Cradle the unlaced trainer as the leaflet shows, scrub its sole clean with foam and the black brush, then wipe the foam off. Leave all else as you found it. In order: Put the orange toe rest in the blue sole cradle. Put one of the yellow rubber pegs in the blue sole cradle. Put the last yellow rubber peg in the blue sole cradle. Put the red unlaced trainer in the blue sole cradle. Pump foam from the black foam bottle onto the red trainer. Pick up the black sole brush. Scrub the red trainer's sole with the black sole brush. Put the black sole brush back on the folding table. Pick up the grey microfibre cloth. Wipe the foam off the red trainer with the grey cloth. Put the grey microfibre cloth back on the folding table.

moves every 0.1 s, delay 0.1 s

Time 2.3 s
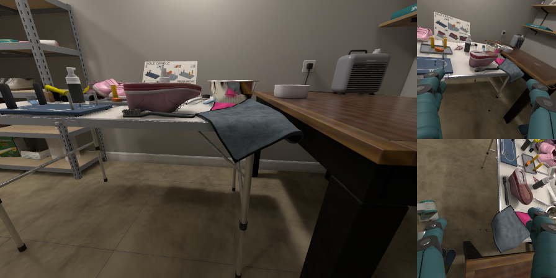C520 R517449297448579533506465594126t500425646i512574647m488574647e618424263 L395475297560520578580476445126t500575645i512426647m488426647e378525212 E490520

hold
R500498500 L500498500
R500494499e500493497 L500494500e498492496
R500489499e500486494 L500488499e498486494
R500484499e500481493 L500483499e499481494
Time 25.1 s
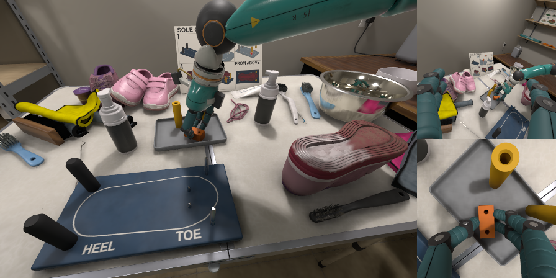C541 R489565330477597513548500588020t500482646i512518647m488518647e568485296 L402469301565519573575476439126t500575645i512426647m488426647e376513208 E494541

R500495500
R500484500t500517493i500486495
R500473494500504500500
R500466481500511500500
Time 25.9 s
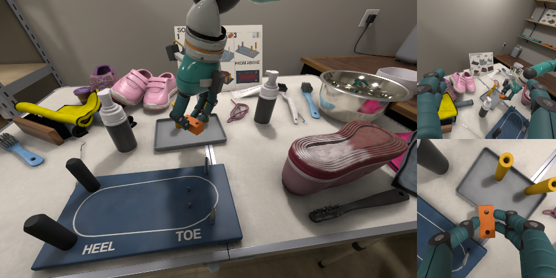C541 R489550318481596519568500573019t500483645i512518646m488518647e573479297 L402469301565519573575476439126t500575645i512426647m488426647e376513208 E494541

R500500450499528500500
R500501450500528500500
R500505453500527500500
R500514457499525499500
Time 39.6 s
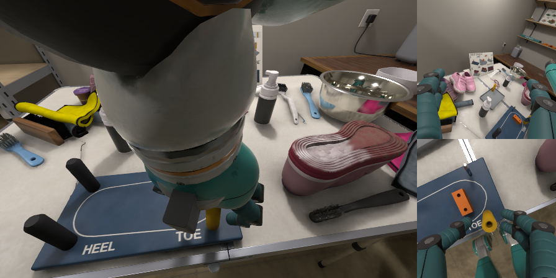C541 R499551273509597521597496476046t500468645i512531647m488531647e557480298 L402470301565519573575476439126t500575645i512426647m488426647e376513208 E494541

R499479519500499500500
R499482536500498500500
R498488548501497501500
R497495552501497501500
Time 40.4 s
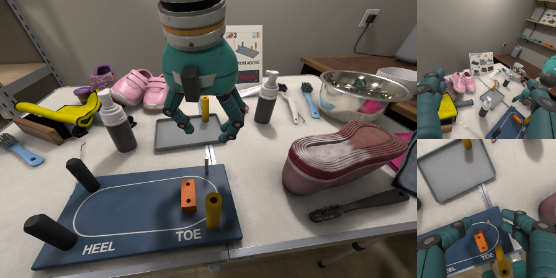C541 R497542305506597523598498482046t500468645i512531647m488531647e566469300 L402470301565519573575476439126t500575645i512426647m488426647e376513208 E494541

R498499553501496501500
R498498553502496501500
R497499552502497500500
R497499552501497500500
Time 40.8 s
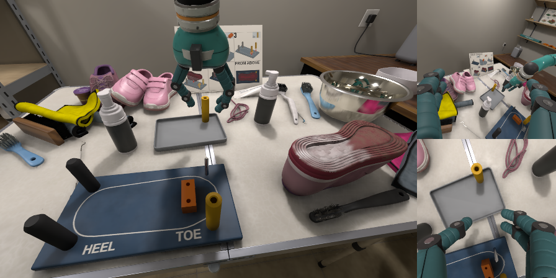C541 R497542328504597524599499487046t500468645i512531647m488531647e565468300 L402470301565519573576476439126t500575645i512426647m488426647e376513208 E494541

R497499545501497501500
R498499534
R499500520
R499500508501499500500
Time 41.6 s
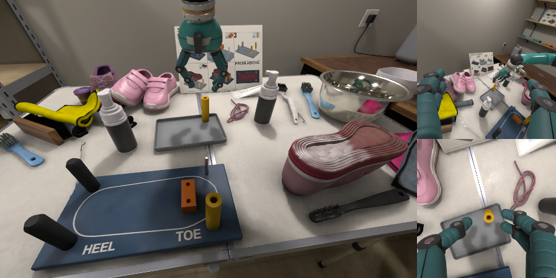C541 R495541350502597525600500491046t500468645i512531647m488531647e558469300 L402470301565519573575476439126t500575645i512426647m488426647e376513208 E494541

R500517499
R500523499
R501524499
R501520499
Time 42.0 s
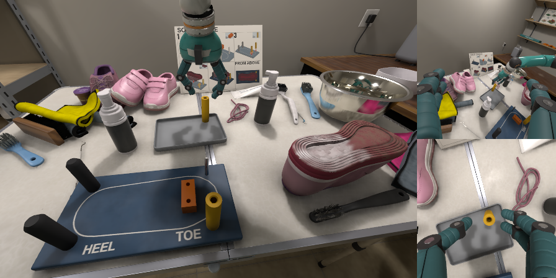C541 R495548350502597526600500491046t500468645i512531647m488531647e557472300 L402470301565519573575476439126t500575645i512426647m488426647e376513208 E494541

R500513500
R500507500
hold
hold
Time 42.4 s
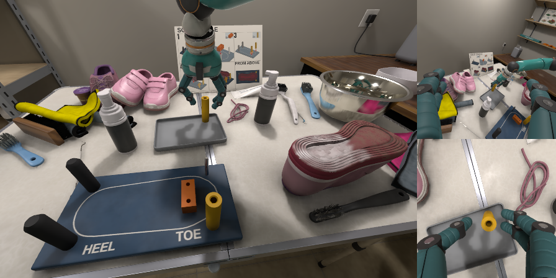C541 R496554350502597526600500491046t500468645i512531647m488531647e556476299 L402469301565519573575476439126t500575645i512426647m488426647e376513208 E494541

hold
Rt500505500i500495500m500494500
hold
Rt500505500i500495500m500494500
Rt500505500i500495500m500494500
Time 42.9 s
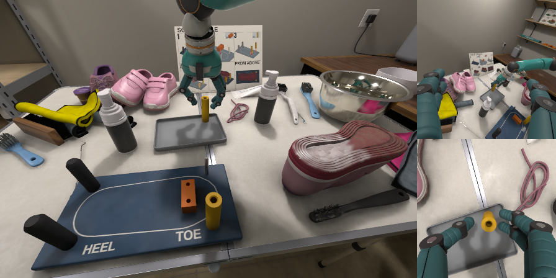C541 R496554350502597526600500491037t500472645i512527647m488526647e556476299 L402470301565519573575476439126t500575645i512426647m488426647e376513208 E494541

Rt500505500i500495500m500494500
Rt500505500i500495500m500494500
Rt500505500i500495500m500494500
Rt500505500i500495500m500494499
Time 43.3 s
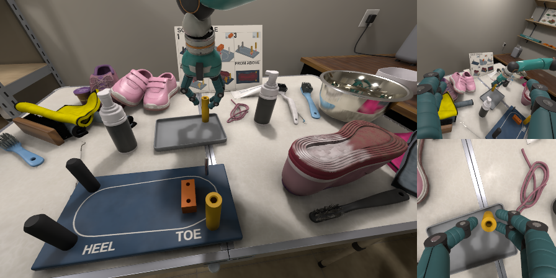C541 R496554350502597526600500491025t500478645i512522647m488519647e556476299 L402470301565519573575476439126t500575645i512426647m488426647e376513208 E494541

Rt500505500i500495500m500494499
Rt500505500i500495500m500494500
Rt500505500i500495500
Rt500499500i500495500m500501500
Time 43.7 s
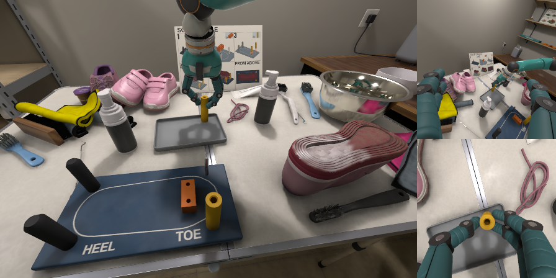C541 R496554350502597526600500491015t500483646i512516647m488514647e556476299 L402470301565519573575476439126t500575645i512426647m488426647e376513208 E494541

Rt500504498i500497499m500496498
Rt500511495i500493497m500491496
Rt500514494i500492496m500490496
Rt500513495
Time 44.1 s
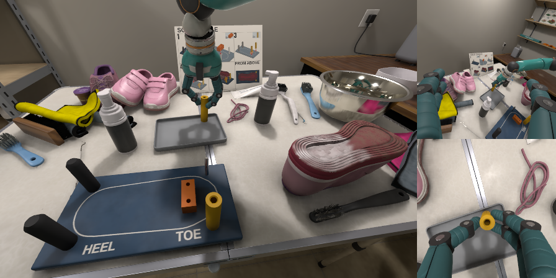C541 R496554350502597526600500491013t500484645i512515647m488513646e556476299 L402470301565519573575476439126t500575645i512426647m488426647e376513208 E494541

R500494498t500512496
R500484494t500511496
R500479485500496500500
R501481471500488500500e523483502
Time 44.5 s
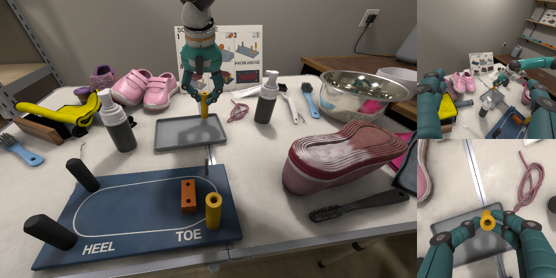C541 R496549348502596526600500492012t500485645i512515646m488513646e558474299 L402469301565519573575476439126t500575645i512426647m488426647e376513208 E494541

R502483461500483500500
R503485455500481500500t500512495i500491497m500490496
R503487453499481500500t500514494i500490496m500489495
R502487452499481500500t500515493i500488495m500487495
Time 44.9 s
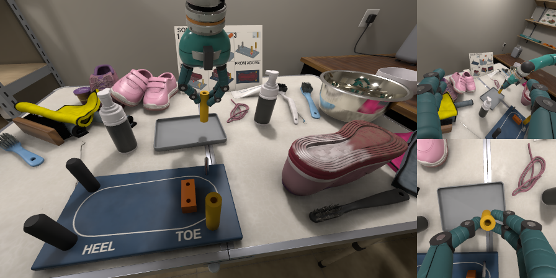C541 R496542330495596527598500518012t500485645i512515646m488512646e568467300 L402469301565519573575476439126t500575645i512426647m488426647e376513208 E494541

R502487452499481500500t500516493
R502487453499481500500
R502489455499481500500
R502491458500481499500e506490499
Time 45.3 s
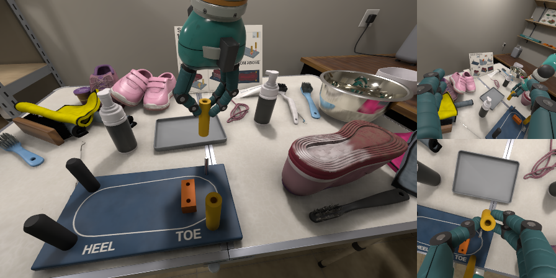C541 R497536309487596524589501545011t500485645i512515646m488512646e576463298 L402469301565519573575476439126t500575645i512426647m488426647e376513208 E494541

R501496467500486499500
R500502481499493500500
R500506491
hold
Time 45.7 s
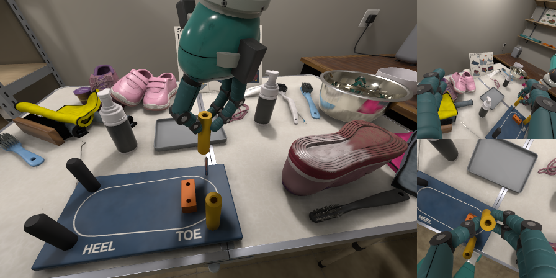C541 R497536297484596521580500560011t500485645i512515646m488512646e578461298 L402470301565519573575476439126t500575645i512426647m488426647e376513208 E494541

hold
R500500500
hold
R501502499500500498500
R501505498500500495500
R500507498500500495500
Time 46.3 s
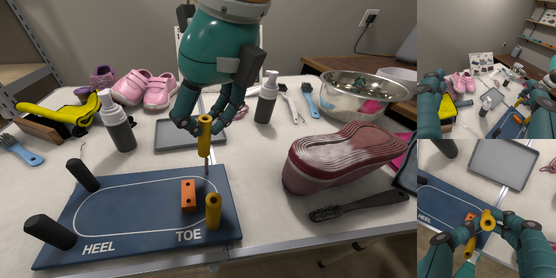C541 R497536296485597521580499560011t500485645i512515646m488512646e577462298 L402469301565519573575476439126t500575645i512426647m488426647e376513208 E494541

R500507499
R500510500
R500516500
R500520500
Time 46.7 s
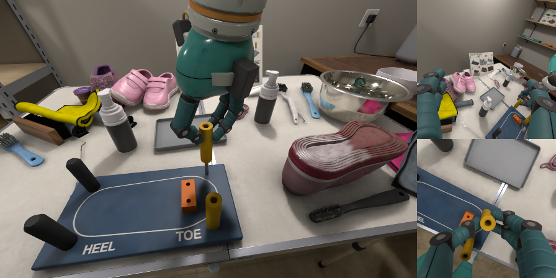C541 R498540296489597521580496560011t500485645i512515646m488512646e574464299 L402469301565519573575476439126t500575645i512426647m488426647e376513208 E494541

R500521500
R500519500
R500515500
R500509500
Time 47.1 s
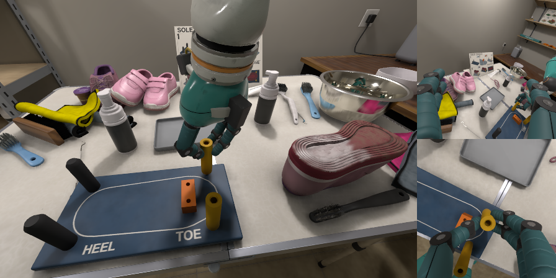C541 R498549296489597521580496560011t500485645i512514646m488512646e573470298 L402470301565519573575476439126t500575645i512426647m488426647e376513208 E494541

R500504500
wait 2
Rt500508497i500494498m500493498
Rt500499500i500499500m500499500
Rt500498500i500501500m500501500
Rt500498500i500503500m500503500
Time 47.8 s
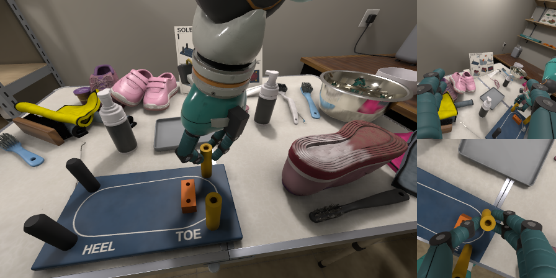C541 R498551296489597521580496560015t500483645i512516646m488514647e573471298 L402470301565519573575476439126t500575645i512426647m488426647e376513208 E494541

Rt500497500i500504500m500504500
Rt500492500i500508500m500510500
Rt500484500i500516500m500517500
Rt500478500i500522500m500523500
Rt500474500i500526500m500526500
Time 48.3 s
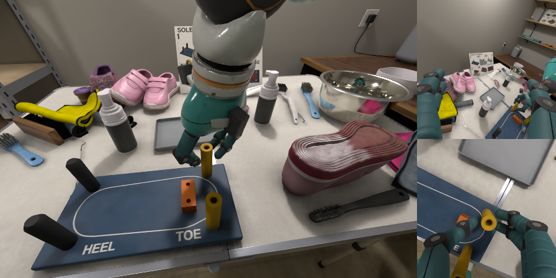C541 R498551296489597521580496560033t500475645i512525647m488523647e573471298 L402469301565519573575476439126t500575645i512426647m488426647e376513208 E494541

Rt500473500i500527500m500527499
Rt500482500i500518500m500519499
hold
hold
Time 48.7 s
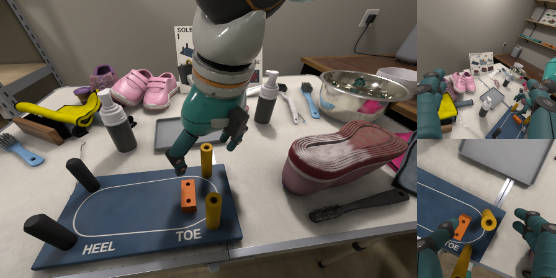C541 R498551296489597521580496560094t500444646i512555647m488554647e573471298 L402469301565519573575476439126t500575645i512426647m488426647e376513208 E494541

hold
hold
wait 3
R501494501
R503484502
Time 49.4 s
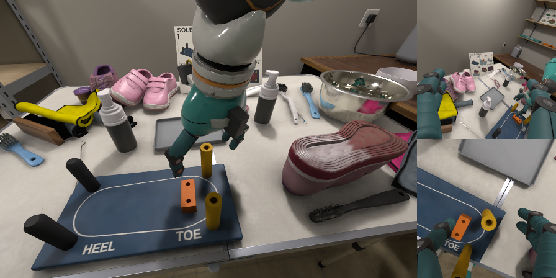C541 R498551296489597521580496560099t500441646i512557647m488557646e573471298 L402469301565519573575476439126t500575645i512426647m488426647e376513208 E494541

R508478505501505500500
R515478508502513500500e510484499
R521482511503520499500e511486499
R523487513503524499500e511491498
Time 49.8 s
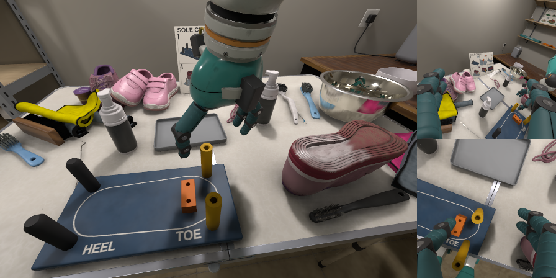C541 R503542299492597524587495549099t500441646i512557647m488557646e577466298 L402469301565519573575476439126t500575645i512426647m488426647e376513208 E494541

R525490514504526499500
R527490515504526499500
R528492515504526499500
R528492516505526499500
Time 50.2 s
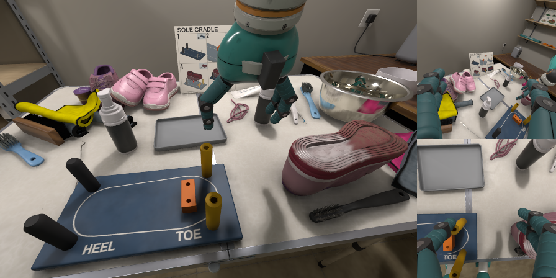C541 R515537305505595530599492511099t500441646i512558647m488557646e583463297 L402469301565519573575476439126t500575645i512426647m488426647e376513208 E494541

R528492517505526499500
R528492516504526500500
R528492516504526500500
R528492517504526499500
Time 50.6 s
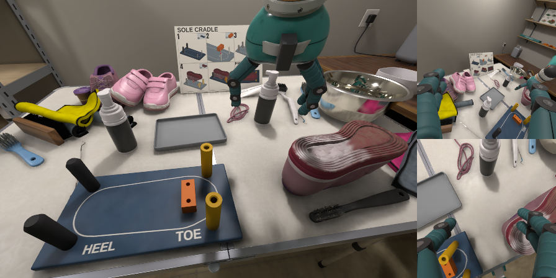C541 R527534312518593532595492470099t500441646i512558647m488557646e589461294 L402469301565519573575476439126t500575645i512426647m488426647e376513208 E494541

R527491517504526499500e508493497
R527491516504526499500e508492496
R528491516504526499500
R528492517504526499500
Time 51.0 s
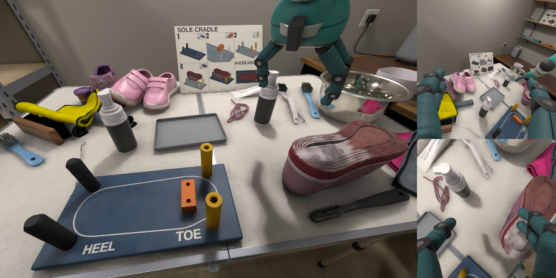C541 R540530319531591528576494435099t500441646i512558647m488557646e593459293 L402469301565519573575476439126t500575645i512426647m488426647e376513208 E494541

R528493517504526499500
R528491517504526499500
R525492515504522499500
R520494511503517499500
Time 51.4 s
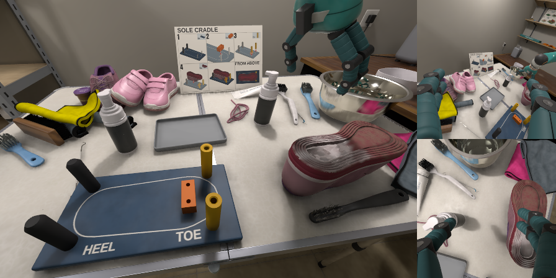C541 R553526327542589518544498410099t500441646i512558647m488557646e596458291 L402470301565519573575476439126t500575645i512426647m488426647e376513208 E494541

R512497507502511500500
R505499503501505500500
hold
hold
